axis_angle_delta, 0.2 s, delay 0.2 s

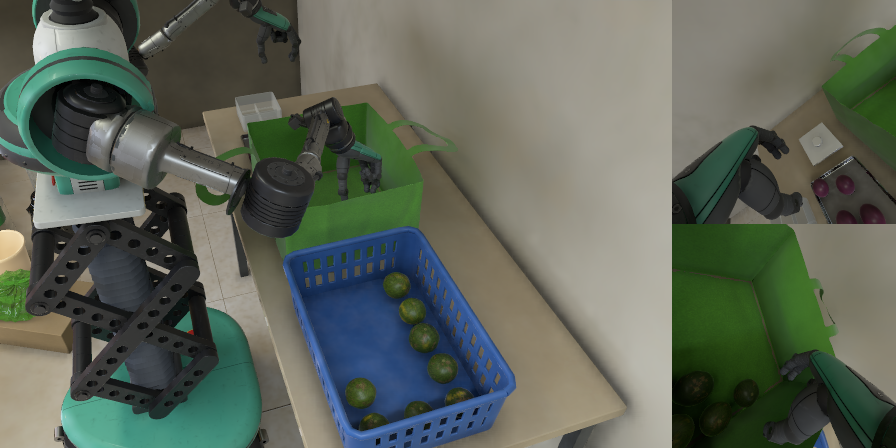R 507 -73 152, -4 -34 -94, 85 48 -21, 69, tips 15 5 125, 24 89 126, 6 89 125, -10 40 66, -22 39 59. L 446 388 268, -1 0 -100, -100 1 1, 57, tips 15 -11 124, 24 -82 126, 6 -83 125, -10 -41 66, -21 -40 59. Base. Camera 146 -1065 990, 22 72 -66, 95 -30 0

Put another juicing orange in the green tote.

right position: -1.3 -3.3 8.9; rotation: 0.90 0.43 0.07 0.9; thumb: 0.0 0.0 0.0; index: 0.0 0.0 0.0; middle: 0.0 0.0 0.0; ring: 0.0 0.0 0.0; little: 0.0 0.0 0.0
left position: 0.0 0.0 0.0; gripper: 5.7; thumb: 0.0 0.0 0.0; middle: 0.0 0.0 0.0; ring: 0.0 0.0 0.0; little: 0.0 0.0 0.0
base: 0.0 0.0 0.0
